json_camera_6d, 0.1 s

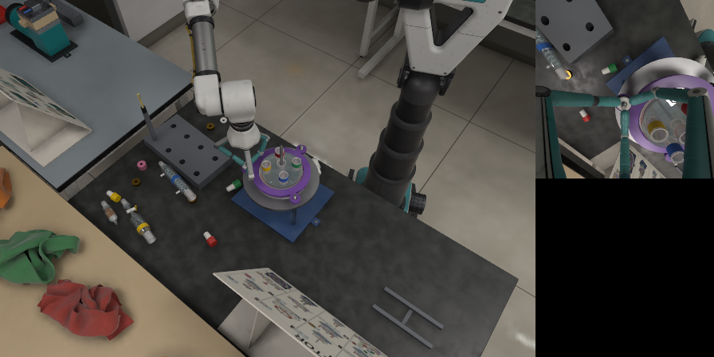R -57 -23 1223, 3 56 83, 95 23 -19, 16, tips 0 -14 164, 13 7 167, -13 8 167. Base. Camera 1130, -2 -57 -82
{"arm": {"position": [-0.057, -0.023, 1.223], "rotation": [0.296, -0.795, 0.529, 0.955, 0.229, -0.190], "gripper": 0.016, "thumb": [0.000, -0.014, 0.164], "index": [0.013, 0.007, 0.167], "middle": [-0.013, 0.008, 0.167]}, "base": [0.000, 0.000, 0.000]}

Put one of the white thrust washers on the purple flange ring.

{"arm": {"position": [-0.058, -0.022, 1.223], "rotation": [0.296, -0.795, 0.530, 0.955, 0.229, -0.190], "gripper": 0.002, "thumb": [0.000, -0.009, 0.162], "index": [0.006, 0.003, 0.163], "middle": [-0.006, 0.003, 0.163]}, "base": [0.000, 0.000, 0.000]}
